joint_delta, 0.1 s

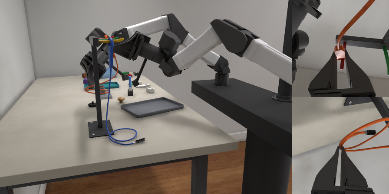R joints 4 56 49 28 61 12, 674 -164 120, 60 53 -60, -27 84 47, 5. L joints 49 61 65 -69 131 -16, 588 -130 262, 91 -6 41, 11 99 -10, 16. Camera 643 805 331, -18 -95 -26, -98 19 -3

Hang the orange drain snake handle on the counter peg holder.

R500500500500501500498 L492542436500498488497
